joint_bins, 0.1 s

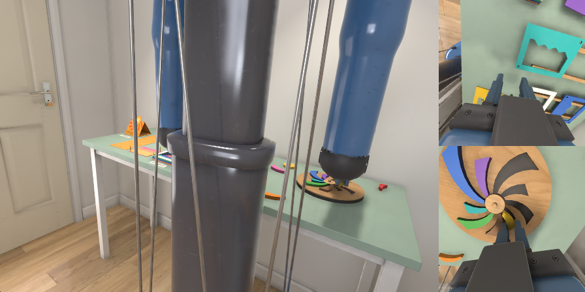R joints 10 -5 111 0 -107 -19, 396 -274 53, 0 0 -100, 14 -99 0, 16. L joints 0 -6 116 0 -110 84, 389 215 69, 0 0 -100, 99 -11 0, 37. Torso joints 721. Base. Camera -483 -134 379, 90 34 -28, 37 -93 6

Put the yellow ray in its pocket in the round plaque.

129 127 125 128 131 127 35 128 128 128 128 128 128 102 128 128 128 128
